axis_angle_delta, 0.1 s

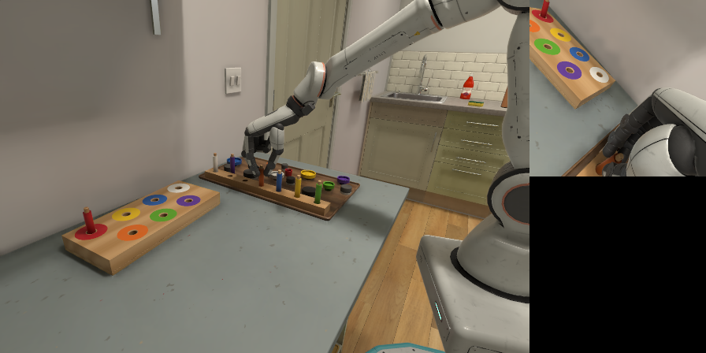R 617 -176 932, 3 0 -100, 100 5 3, 6, tips 21 52 177, 34 78 179, 9 80 178, -14 57 94, -30 56 84. Base. Camera 405 593 1248, 24 -89 -39, -96 -27 3

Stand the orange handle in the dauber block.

position: 0.0 0.0 0.0; rotation: -0.85 0.53 -0.01 0.1; gripper: 0.0; thumb: 0.1 1.5 -0.4; index: -0.1 -0.4 -0.2; middle: -0.1 -0.2 -0.2; ring: 0.0 0.0 -0.4; little: 0.1 0.0 -0.4
base: 0.0 0.0 0.0
